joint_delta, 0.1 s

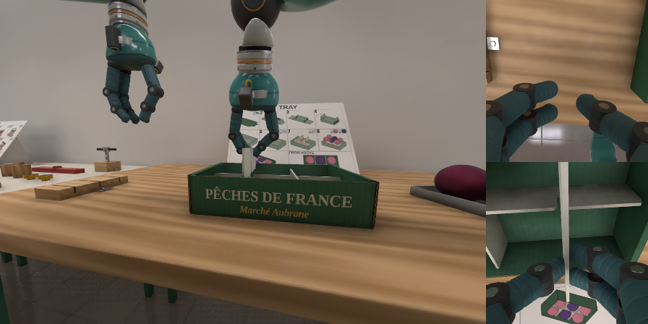R joints 143 37 -93 98 90 -72 1, 524 75 98, 38 8 -92, -6 100 6, 0, tips 0 -8 143, 12 6 146, -12 6 145. L joints 123 92 -66 112 -68 103 -38, 453 293 171, 1 0 -100, 1 -100 0, 15, tips 0 17 146, 12 -16 147, -12 -15 147. Torso joints 333. Base. Camera 179 20 116, 97 21 -12, 21 -98 0

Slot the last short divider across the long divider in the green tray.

R493496497496494504500500t500520488i500480489m500483491 L500499500500500500500501t500500500i500500500m500500500 B500500500
